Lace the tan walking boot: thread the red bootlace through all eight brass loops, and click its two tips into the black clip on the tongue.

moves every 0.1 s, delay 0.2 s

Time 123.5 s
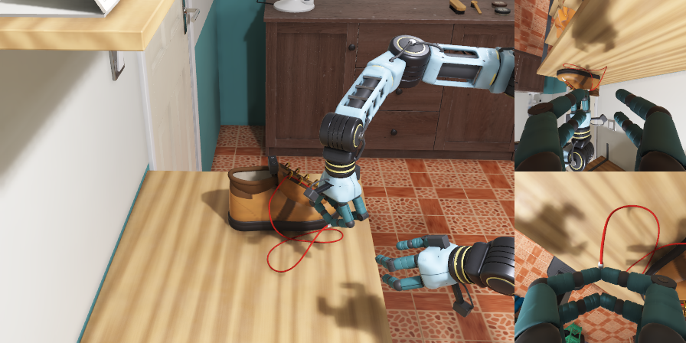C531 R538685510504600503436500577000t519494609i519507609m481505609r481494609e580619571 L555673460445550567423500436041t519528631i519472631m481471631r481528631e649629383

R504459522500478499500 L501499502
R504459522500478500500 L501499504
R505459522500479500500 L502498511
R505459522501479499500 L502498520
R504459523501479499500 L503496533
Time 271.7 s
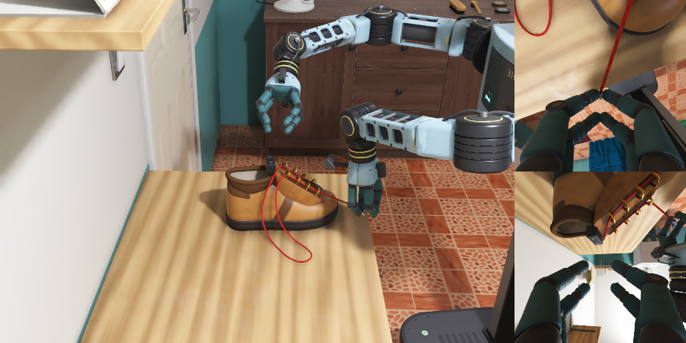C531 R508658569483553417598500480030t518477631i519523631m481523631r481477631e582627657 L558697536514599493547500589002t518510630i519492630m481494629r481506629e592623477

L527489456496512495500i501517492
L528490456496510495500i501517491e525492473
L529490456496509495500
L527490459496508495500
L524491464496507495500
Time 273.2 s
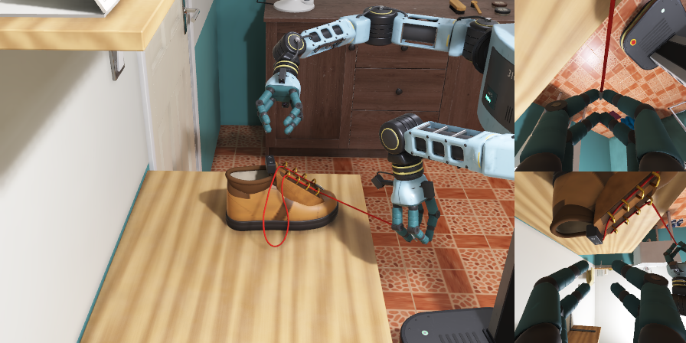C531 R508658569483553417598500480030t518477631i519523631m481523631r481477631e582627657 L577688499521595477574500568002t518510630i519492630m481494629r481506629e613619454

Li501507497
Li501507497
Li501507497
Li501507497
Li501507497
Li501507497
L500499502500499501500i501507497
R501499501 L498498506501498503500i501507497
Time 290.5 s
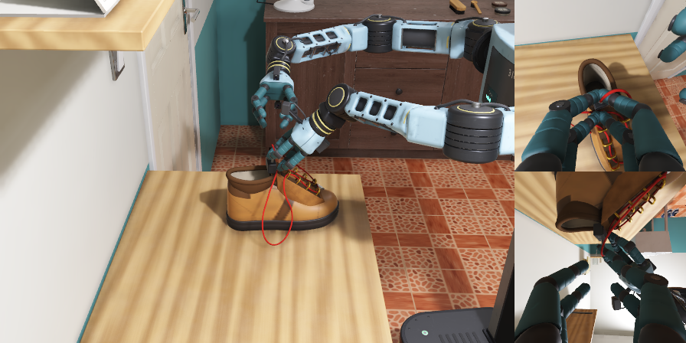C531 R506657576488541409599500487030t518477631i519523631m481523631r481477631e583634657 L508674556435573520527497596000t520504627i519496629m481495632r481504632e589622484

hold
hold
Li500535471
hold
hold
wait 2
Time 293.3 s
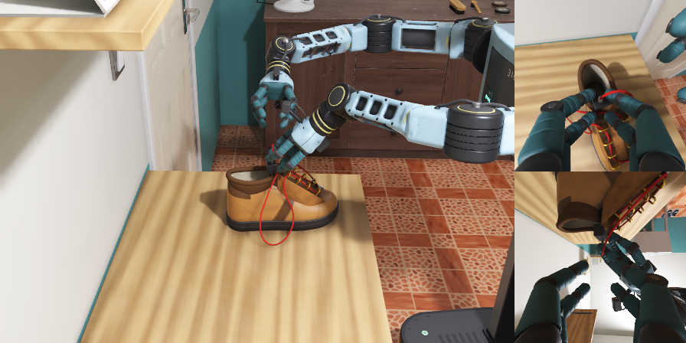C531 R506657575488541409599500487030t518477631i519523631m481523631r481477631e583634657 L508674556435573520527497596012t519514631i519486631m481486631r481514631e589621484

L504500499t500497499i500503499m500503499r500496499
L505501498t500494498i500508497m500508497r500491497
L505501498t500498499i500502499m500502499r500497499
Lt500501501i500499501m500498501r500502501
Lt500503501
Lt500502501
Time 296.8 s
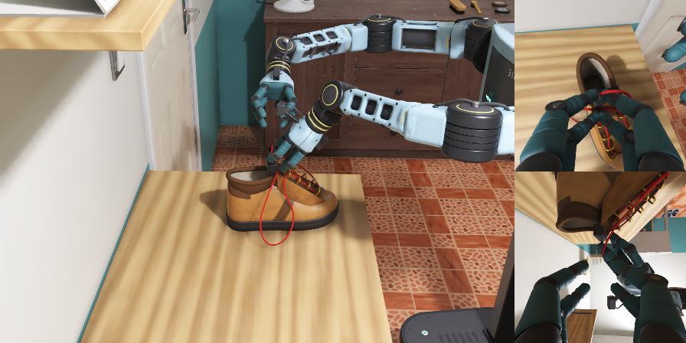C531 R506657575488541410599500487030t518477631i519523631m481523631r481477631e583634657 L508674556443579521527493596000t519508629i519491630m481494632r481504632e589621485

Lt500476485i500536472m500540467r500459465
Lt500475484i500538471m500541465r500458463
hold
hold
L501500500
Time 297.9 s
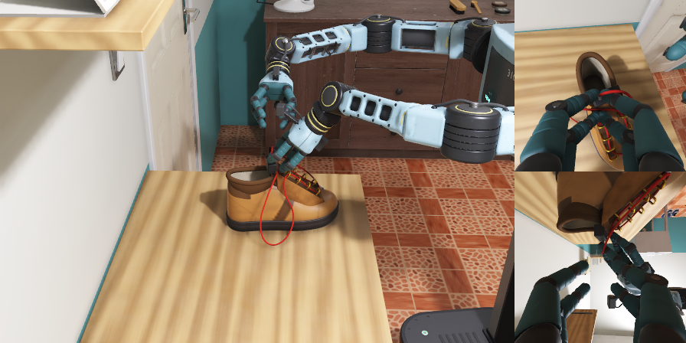C531 R506658576488541410599500487030t518477631i519523631m481523631r481477631e583634657 L508675556443579521527494596000t519507629i519492630m481494632r481503632e589622485

hold
Lt500489495i500519490
Lt500490495i500517491m500521488r500478487
Lt500493497i500513494m500517491r500482490
Lt500494498i500510495m500514493r500484492
L501498499t500496498i500508496m500512494r500486493
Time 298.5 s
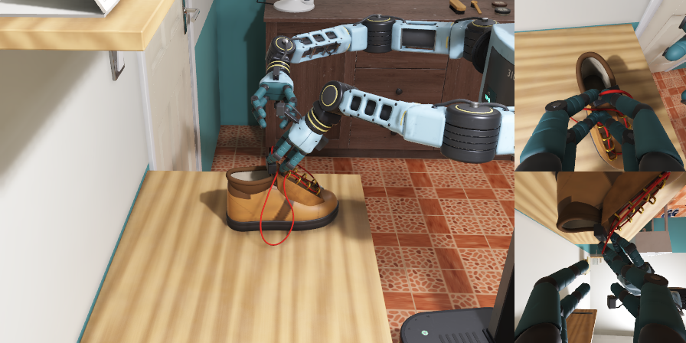C531 R506657575488541410599500487030t518477631i519523631m481523631r481477631e583634658 L508675556443579521527493596001t519508630i519491630m481494632r481504632e589622485

Lt500496499i500507497m500511495r500488494
L501497499t500497499i500506498m500510496r500489495
Lt500497499r500490495
L502497500t500497499i500505498m500509496
Lr500491496
Lt500498499i500504498
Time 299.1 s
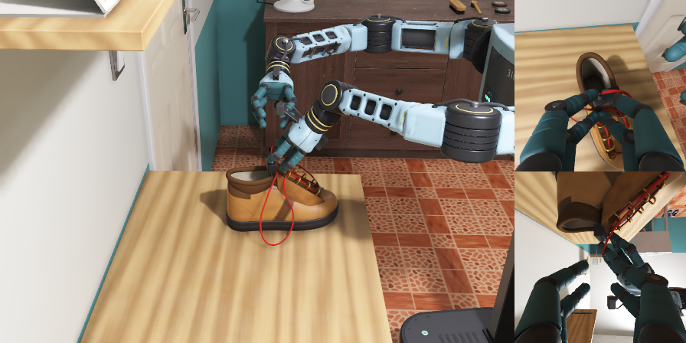C531 R506657576488541409599500487030t518477631i519523631m481523631r481477631e583634658 L508674556443579521527493596003t519509630i519490631m481493632r481504633e589621485

Lm500508496
hold
hold
Lm500507497r500493496
Lt500501500i500500499m500501498r500500497
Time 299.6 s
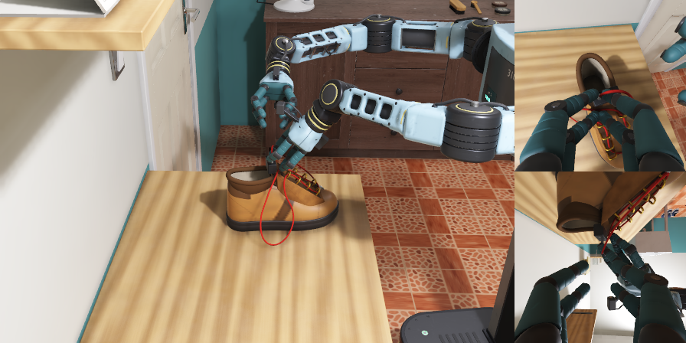C531 R506657575488541409599500487030t518477631i519523631m481523631r481477631e583634658 L508674556443579521527493596003t518509630i519490631m481493632r481504633e589621485

Lt500505500i500496500m500495499r500508498
Lt500505500i500495500m500492499r500510499
Lt500504501m500493500
hold
hold
hold
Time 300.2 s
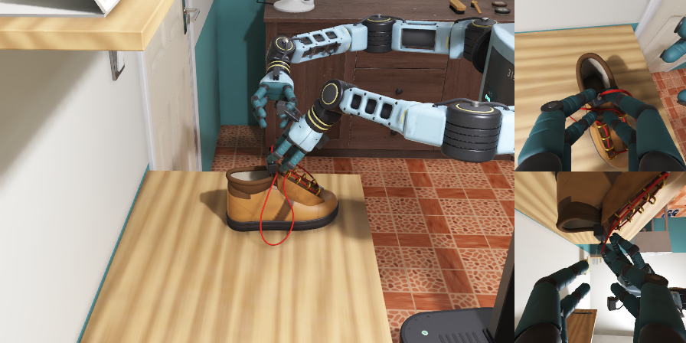C531 R506657576488541409599500487030t518477631i519523631m481523631r481477631e583634658 L508674556443579521527493596012t518514631i519486631m481487631r481513631e589621485

hold
hold
L503496498
L506490497
L507488497
L506491498
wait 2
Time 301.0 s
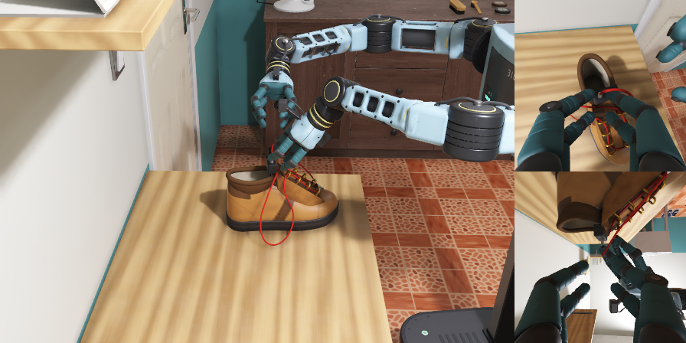C531 R506657575488541409599500487030t518477631i519523631m481523631r481477631e583634658 L509672555443579521527493596014t518515631i519485631m481485631r481515631e589620484

hold
hold
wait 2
R502499502501498502500t500505500i500495500m500495500r500505500 L504495499t500502500i500498501m500498500r500502500
R503499505503496504500 L507490498
R505499511507493507500t500505500i500495500m500495500r500505500 L511485500499498497500
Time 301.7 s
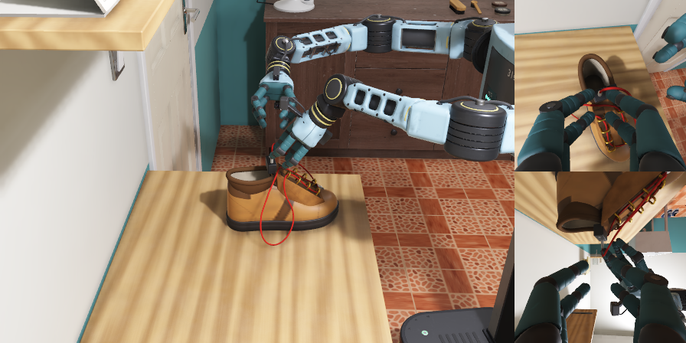C531 R506657576488541410599500487030t518477631i519523631m481523631r481477631e583634657 L510671555443579521527493596014t518515631i519485631m481485631r481515631e590620484

R506498515510491510500t500502499i500497499m500497499r500503499 L515485504498496494500i500499500
R507498518511489513500t500506498i500491497m500491497r500509497 L518490511497494488500
R507498519511488513500t500503499i500496499m500496499r500504499 L518499517495492484500
R507499519512488513500t500506498i500492497m500492497r500508497 L517504521494490481500
R507499518512488513500t500498501i500503501m500503501r500497501 L517506522494489480500
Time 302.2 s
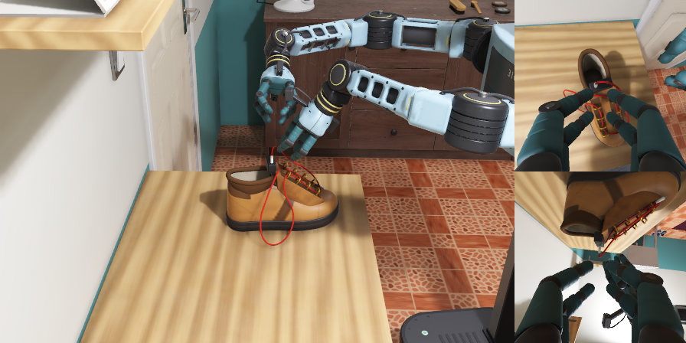C531 R508657581493550414599514500013t518485630i519515630m481514630r481486630e583631658 L516666557449585516521494598018t518517631i519483631m481483631r481517631e590616485

R509501516511487513500i500504502m500504502r500496502 L517507522495490481500
R511502514511485512500 L516509520495491482500
R512504512511484511500 L511513518497493487500
R512505511511484510500 L505516514498495492500
R512506510510484510500 L500517510
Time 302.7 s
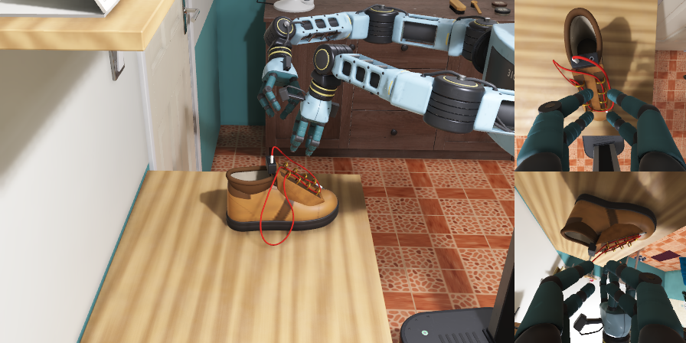C531 R511658589498563423592531523016t518484631i519516631m481516631r481484631e584628660 L523670566474597502505499600018t518517631i519483631m481483631r481517631e586616503

R512506510510484510500 L498515507
R513506510510484510500 L499510504500500500500
R513505510510485510500
R510504508508488508500
R508503506506491506500
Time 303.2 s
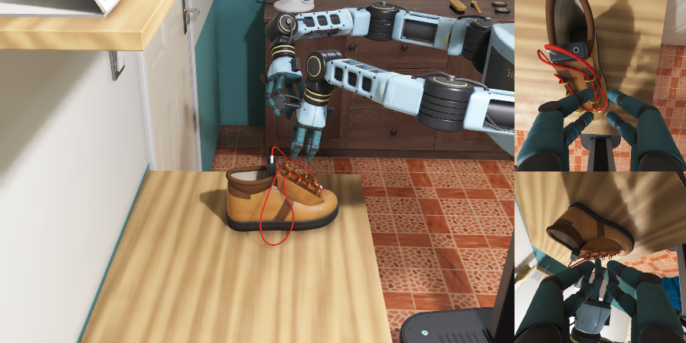C531 R516661594505574433580538547016t518484631i519517631m481516631r481484631e584626661 L523676570480598500502500600018t518517631i519483631m481483631r481517631e585620512

hold
hold
hold
L501502499t500498500i500501500m500501500r500499500
L501505499t500495498i500506498m500506498r500494498
L501508499t500499500i500501500m500501500r500499500
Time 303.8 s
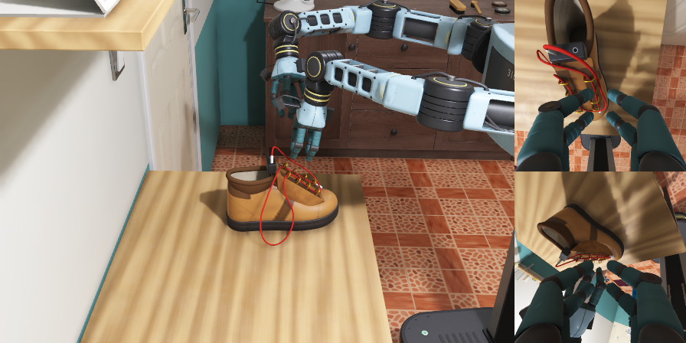C531 R518663597506579440570540560016t518484631i519517631m481516631r481484631e585625662 L523676570479598500502500600018t518517631i519483631m481483631r481517631e585620512

L502510499i500501500m500501500r500499500
L502512499r500501501
L502513499
L501512499
L501510500
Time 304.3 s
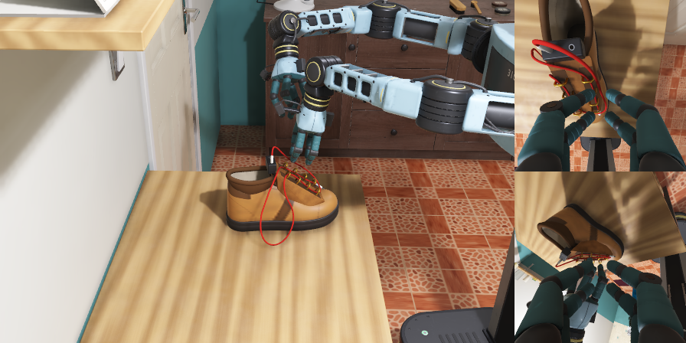C531 R518663597506579440570540560016t518484631i519517631m481516631r481484631e585625662 L523680570479598500502500600014t518515631i519485631m481485631r481515631e585622512

L501507500
hold
hold
hold
Lt500494500i500504500m500504500r500494500
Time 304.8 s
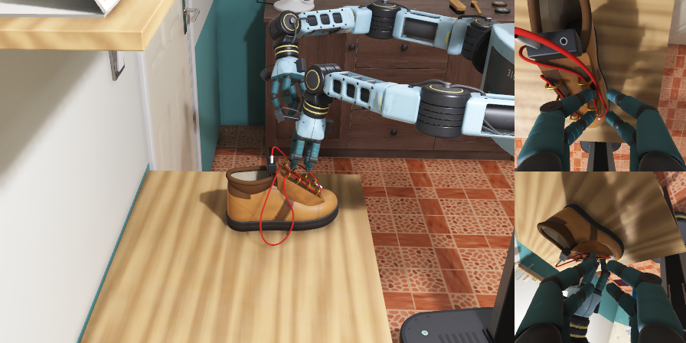C531 R518663597506579440570540560016t518484631i519517631m481516631r481484631e585625662 L523684570479598500502500600014t518515631i519485631m481485631r481515631e585624512

hold
Lt500494500i500505500m500504500r500494500
Lt500494499i500505500m500504500r500494499
Lt500494500i500505500m500504500r500494500
Lt500495500i500505500m500504500r500495500
Lt500494500i500505500m500504500r500495500
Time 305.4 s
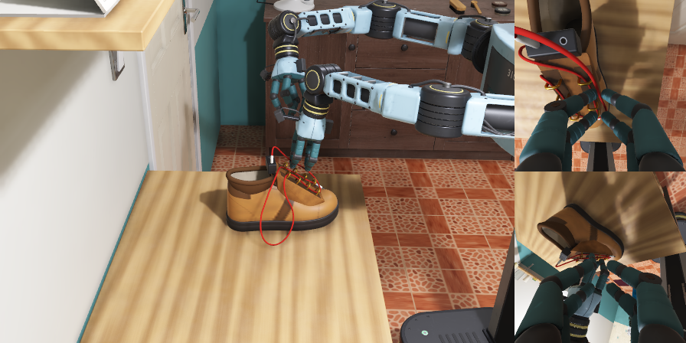C531 R518663597506579440570540560016t518484631i519517631m481516631r481484631e585625662 L523684570479598500502500600002t518508631i519490631m481489631r481509631e585624512

Lt500494499i500507499m500505500r500494500
Li500508499m500506500
Lt500497498i500504498m500507499
Li500503498m500508498
Lt500490496i500513494m500512495r500487494
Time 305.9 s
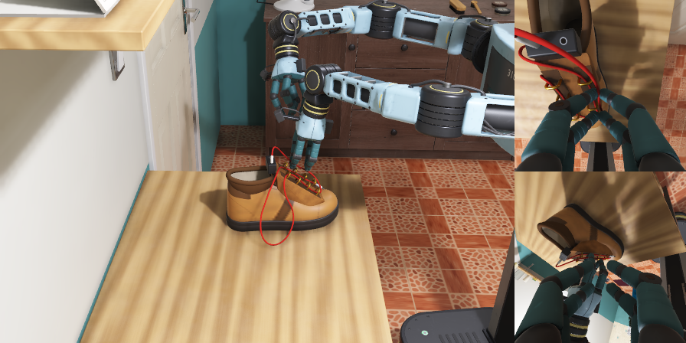C531 R518663597506579440570540560016t518484631i519517631m481516631r481484631e585625662 L523684570479598500502500600000t518505633i519491633m481492632r481505633e585624512

Lt500485493i500522489m500519489r500479488
Lt500481490i500528485m500525484r500473483
hold
hold
hold
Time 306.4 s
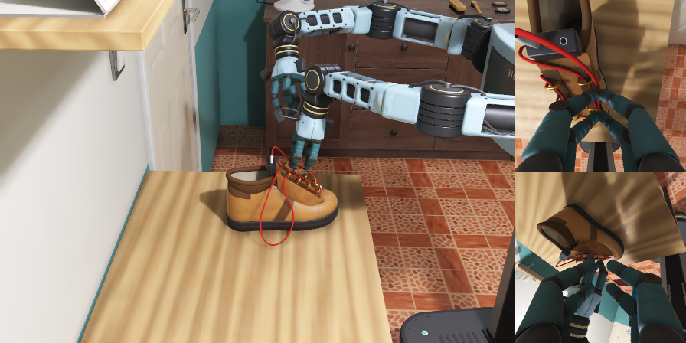C531 R518663597506579440570540560016t518484631i519517631m481516631r481484631e585625662 L523684570479598500502500600000t518503632i519492632m481493632r481504633e585624512

R503501500501497501500 L503498498m500524486
R506502501502494502500e497496496 L505495498
R509506502504489503500 L509491497
R512508504505485503500 L512488496
R515510505507482504500 L514486492
R516511506507481504500 L515485488
R516511506507480505500 L514486481
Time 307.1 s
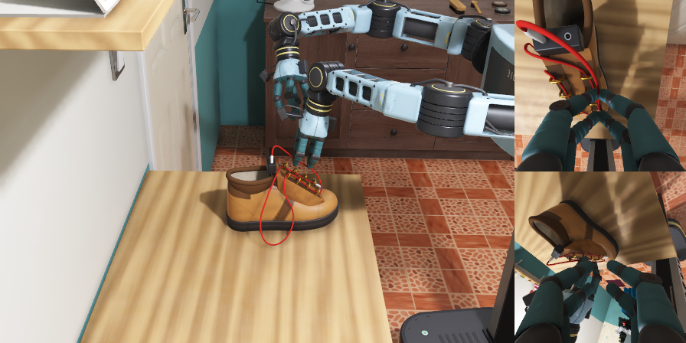C531 R521665598511582444561539568016t518484631i519517631m481516631r481484631e585624661 L525682570479598500502500600000t518503632i519492632m481494632r481504633e585622510

R516512506507480504500 L514486476e504489474
R517512506508480504500 L511490471e505490473
R517512506508480504500 L508494468
R516512506508480505500 L503499466
R516511506507479505500 L500503466
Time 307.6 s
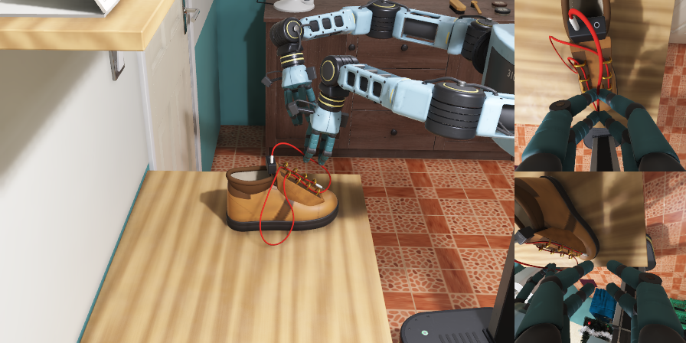C531 R528670601520588457535534587016t518484631i519517631m481516631r481484631e585624661 L530676562479598501502500600000t518503632i519492632m481494632r481504633e586617499

R516511506507479505500 L496508468
R516511506507479504500 L494511472
R517512506508480504500 L492512477
R517512506508480504500 L493510482
R516512506507481504500 L496507488
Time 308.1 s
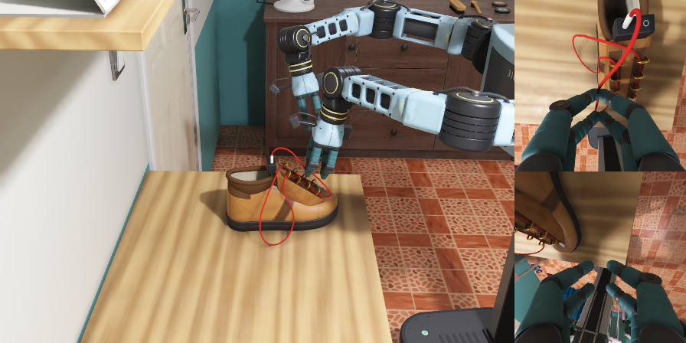C531 R534675604524593473507526596016t518484631i519517631m481516631r481484631e585624661 L530678549479598501502500600000t518503632i519492632m481494632r481504633e588618488

R515510505506482504500
R512508504505485503500
R509505503504490502500
R505503502502495501500
hold
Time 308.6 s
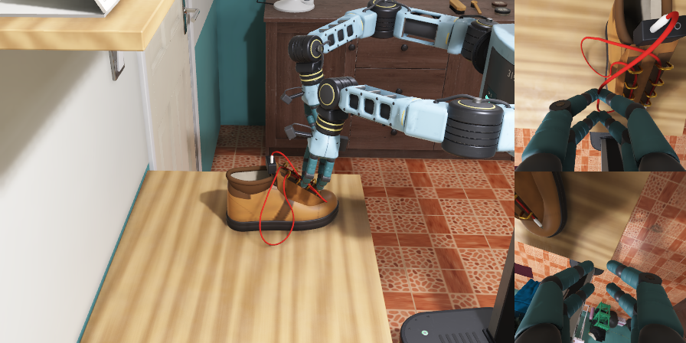C531 R541681607523597492475514596016t518484631i519517631m481516631r481484631e586624663 L527681543479598501502500600000t518503632i519492632m481494632r481504633e589620485

R502500500
hold
L501499499
R501499499 Li500526485r500475484
Lt500490494i500518490m500517490r500483489
Lt500503498i500503496m500502496r500499496
Lt500512499i500493499m500492499r500511499
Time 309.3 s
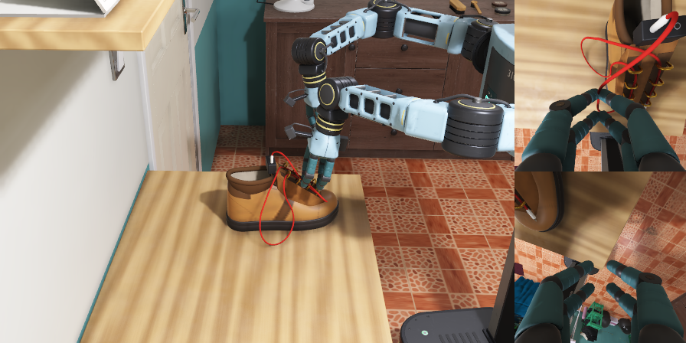C531 R542682608523597494471512595016t518484631i519517631m481516631r481484631e586624663 L527681543479598500502500600000t518503632i519492632m481494632r481504633e589620485

Lt500512500i500491500m500491500r500512500
Lt500511500i500491500r500510500
Lt500504500i500495500
hold
Lt500499500
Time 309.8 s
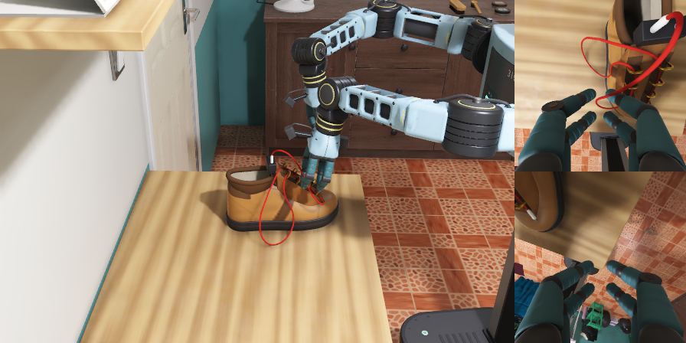C531 R542682608523597494471512595016t518484631i519517631m481516631r481484631e586624663 L527681543479598500502500600014t518516631i519485631m481486631r481514631e589620485

L502496499
L503491499i500501500
L504483498
R501499499 L505478497501499500500t500506500i500494500m500493500r500506500
R501500495 L504477496504495498500i500493500r500507500
R502502488 L503481496507492496500
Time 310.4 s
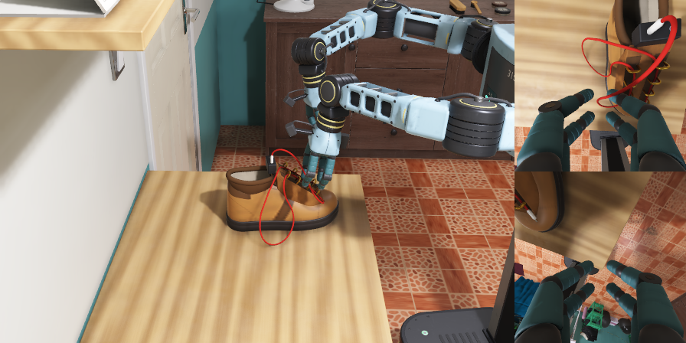C531 R542682608523597494471513595016t518484631i519517631m481516631r481484631e586624663 L527679543479598501502500600017t518517631i519484631m481484631r481516631e589618485

R502506476 L500486496510488493500t500502500
R501509465 L498490497512485492500
R501511458e485503469 L498493497513483492500
R501511455e485502465 L498494497514483492500
R502511455 L498494497514483492500
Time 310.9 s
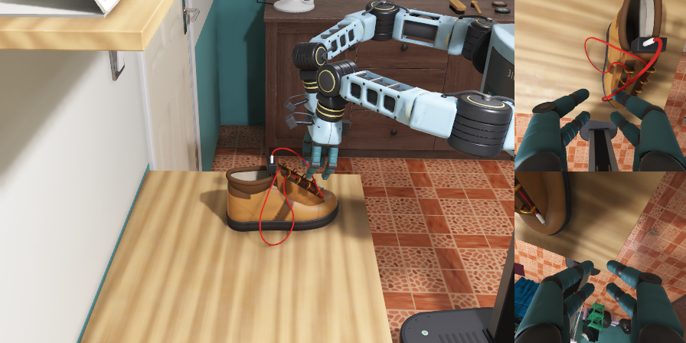C531 R542683602523597494471512595016t518484631i519517631m481516631r481484631e583625658 L528671542484598507491491599029t518522631i519477631m481478631r481523631e590617483

R502511455 L498493497514483492500
R501512458 L498493497514483492500
R500512463 L498494497514483492500
R500513469 L498494497514483492500
R499512475 L499494498514483492500
